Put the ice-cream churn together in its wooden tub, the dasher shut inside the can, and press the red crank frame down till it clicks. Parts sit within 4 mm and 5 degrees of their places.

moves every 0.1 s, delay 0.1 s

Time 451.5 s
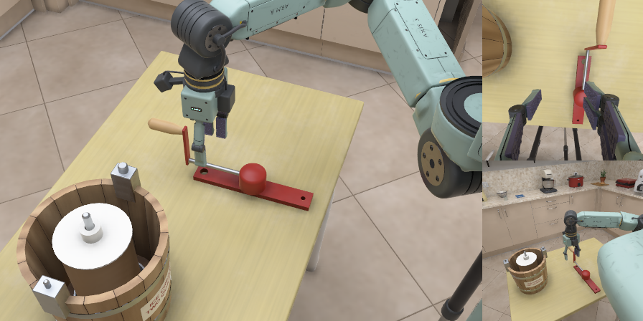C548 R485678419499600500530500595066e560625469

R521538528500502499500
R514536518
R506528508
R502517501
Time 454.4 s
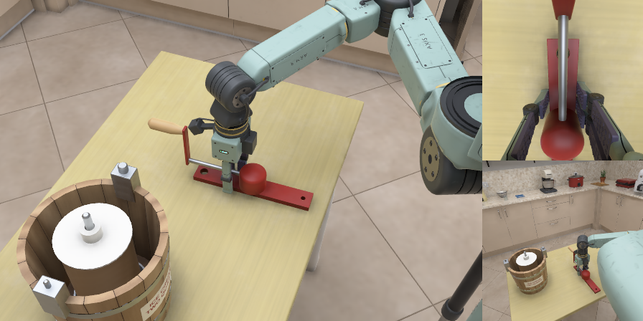C548 R495715431500600500533500594039e572642475

hold
R499495500
R499485499
R495469495500503500500
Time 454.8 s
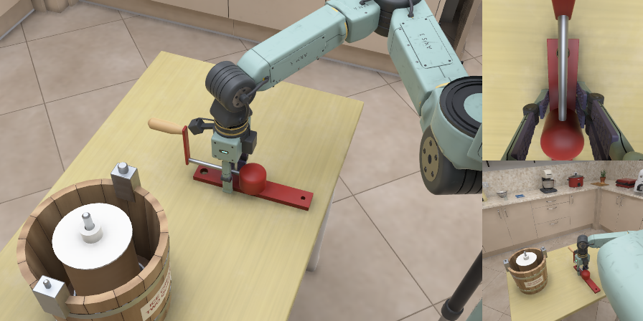C548 R494715431500600500533500594039e572642475

R490456488500508500500
R484448481500515500500
R481448477500521500500
R481450476500525500500
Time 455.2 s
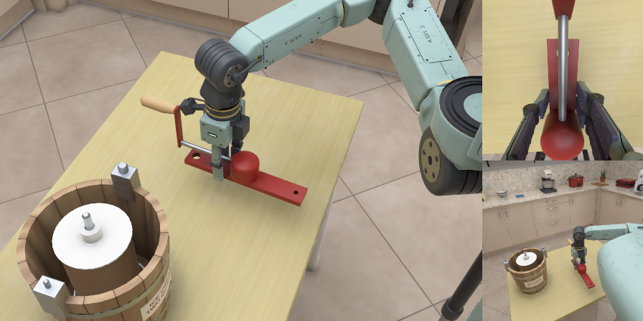C548 R490698425500600500547500588039e568634473

R480451476500527499500
R480453477500526500500e475473483
R480453477500526500500e474483485
R481452476500526500500e473487485
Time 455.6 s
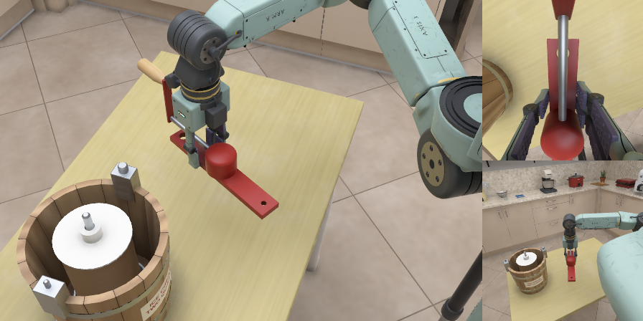C548 R481678416500600500577500564039e557621467

R481452476499526500500e474483482
R479452475500527500500e471486480
R477454474500527500500e470483475
R475461470500527500500e469481471
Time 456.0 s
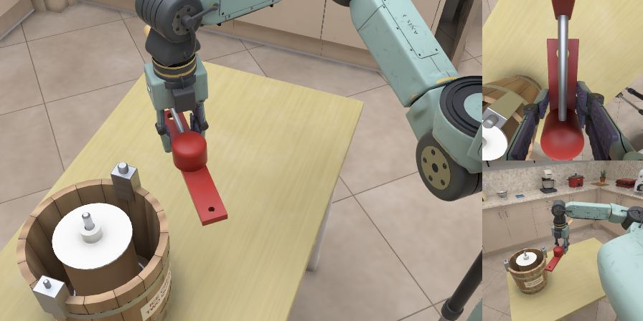C548 R473659406500600500595500530039e546615460

R472467466500527500500e465488469
R469476462499526500500e462492466
R466486460499526500500e464492462
R466493459500524500500
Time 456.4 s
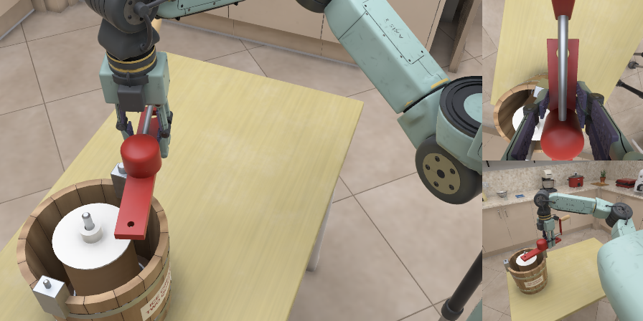C548 R461648391500600500600500492039e532610447

R466497459500520501500
R471501465499513501500
R481507478499506501500
R490508489
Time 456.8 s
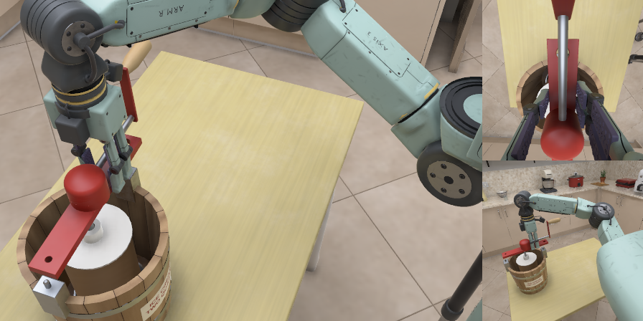C548 R448648376501600500594499467039e519607431

R497504497
R500500500
hold
hold
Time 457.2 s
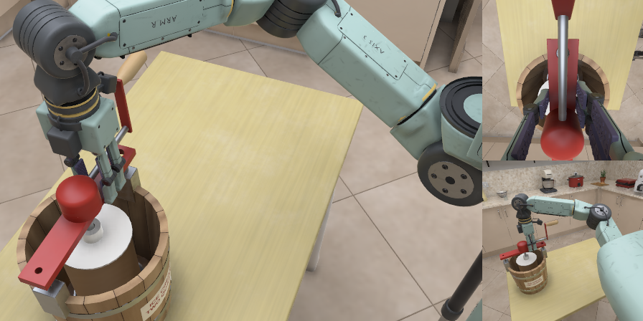C548 R447650374500600500594500467039e517608429

R501499500
R502501501
R502503501
R501503501
R500503500
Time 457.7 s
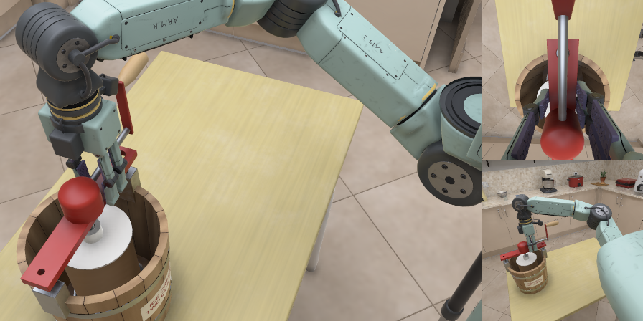C548 R447651375500600500594500467039e517609429

R500503500
R501504500
R501504500
R501504500
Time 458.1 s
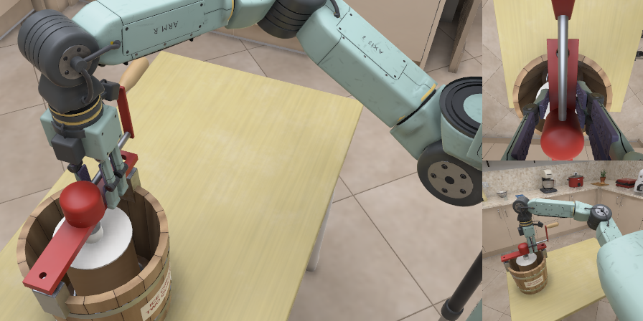C548 R447654375500600500594500467039e517610430

R500503500
R500503500
R500503500
R501504500
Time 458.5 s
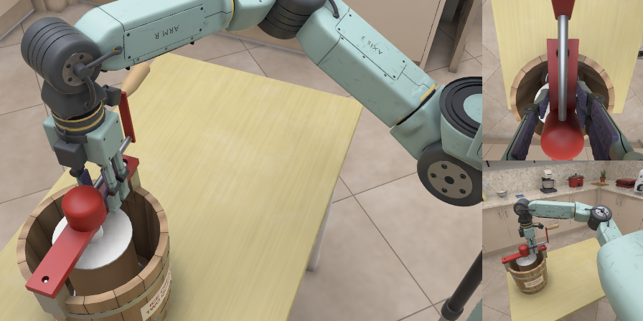C548 R447656375500600500594500467039e517611431

R501504500
R501505500
R500508500
R500510500
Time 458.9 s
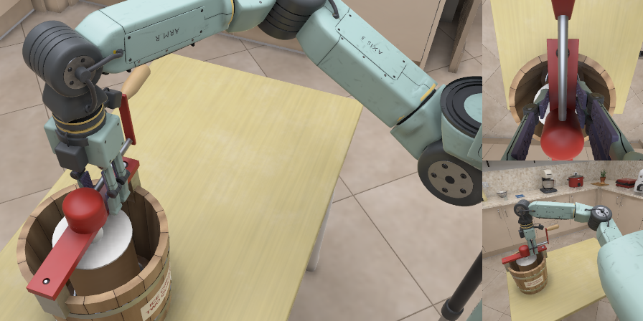C548 R447657375500600500594500467039e516611431

R500513500
R500515500
R499499500
R500499500
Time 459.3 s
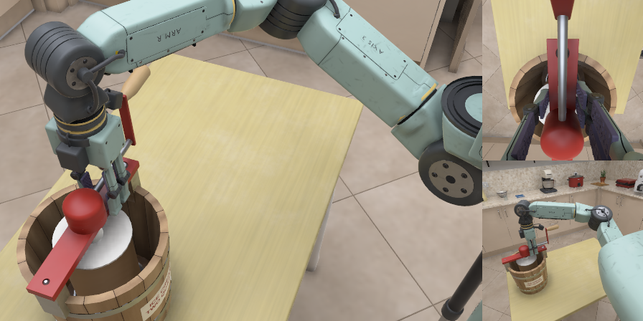C548 R447657375499600500594501467039e517611431

hold
hold
hold
hold
R501497500
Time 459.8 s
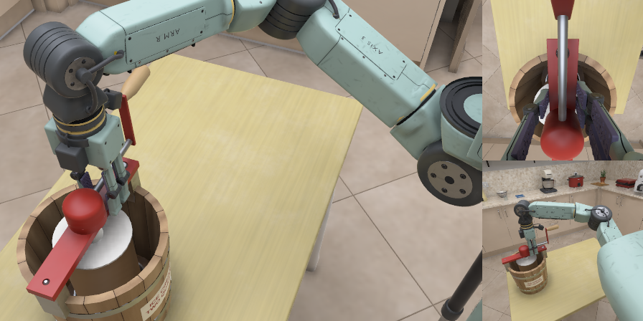C548 R447657375499600500594500467039e517611431

R501495500
hold
hold
R501497500500500499535
R501498500
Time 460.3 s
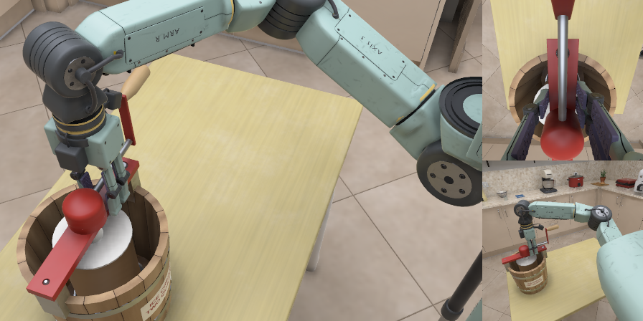C548 R447657375500600500594500467039e517611431

R501500500
R500503500
R500503500
R500502500
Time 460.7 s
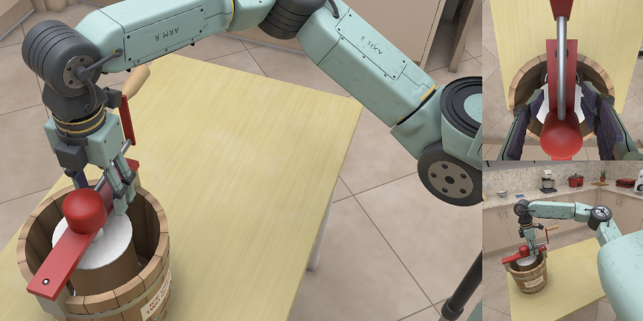C548 R447657375500600500594500467062e516611431

R500500500
R500497500
R500488500500500501500
R501478500
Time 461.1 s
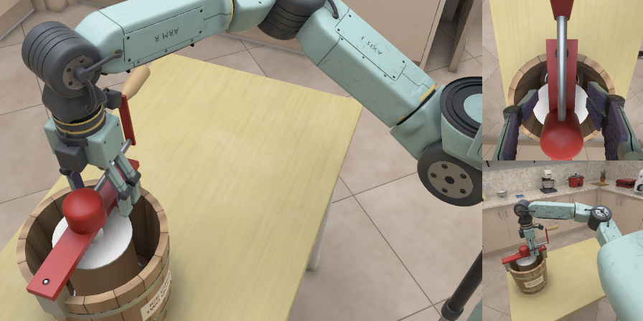C548 R447657375501600500594499467074e516611431

R504465499
R510458498
R523464496e511484501
R536474494e512495512
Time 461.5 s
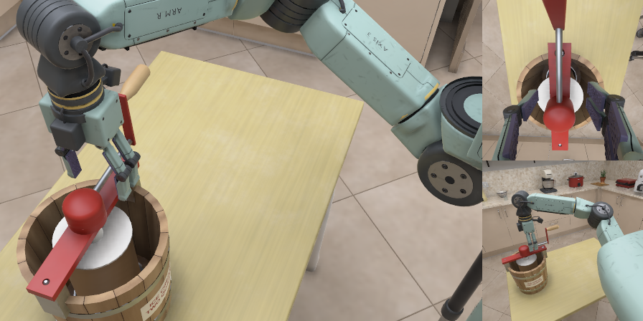C548 R449644374499600500594500467074e519605428

R545485493e514499518
R550491492e519496520
R552494492e522491518
R551495491e521491516
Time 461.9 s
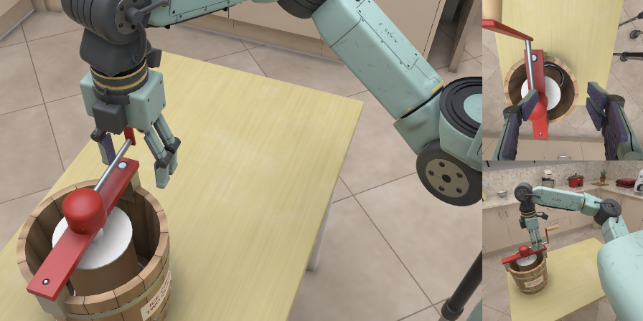C548 R466636371499600500594501467074e525603435

R541497493e516494511
R529498495
R516500498
R506500499
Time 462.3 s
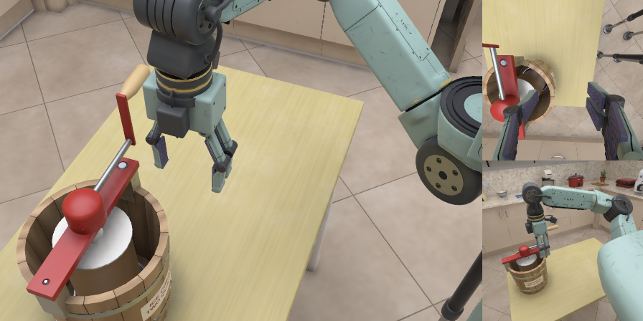C548 R483635368499600500594501467074e533600440

hold
hold
hold
hold
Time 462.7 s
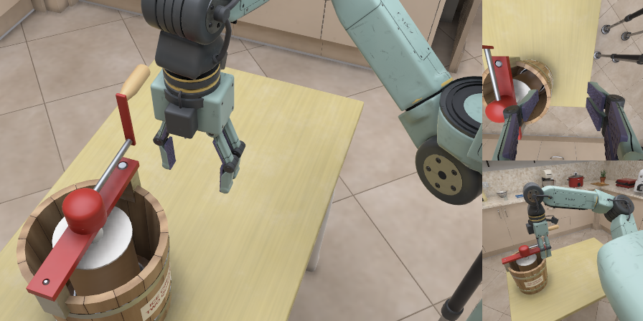C548 R484635368499600500594501467074e533599440

hold
hold
hold
hold
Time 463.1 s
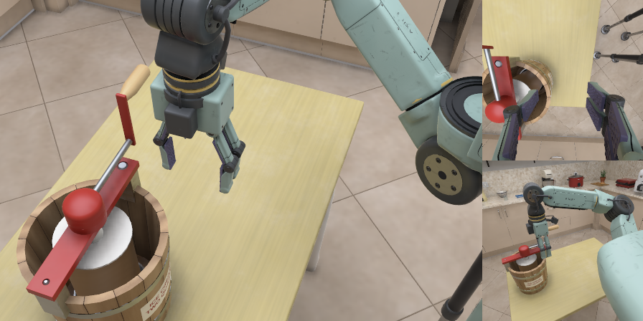C548 R484635368500600500594500467074e533600440

hold
hold
hold
hold
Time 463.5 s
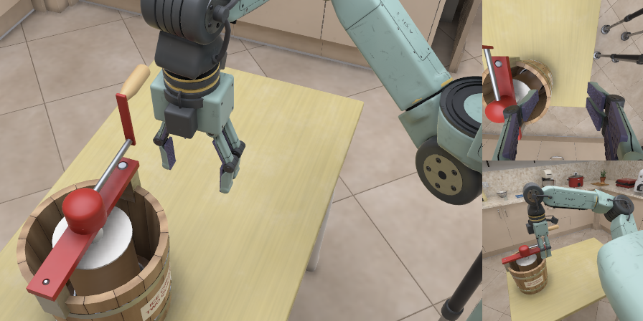C548 R484635368500600500594500467074e533600440

done
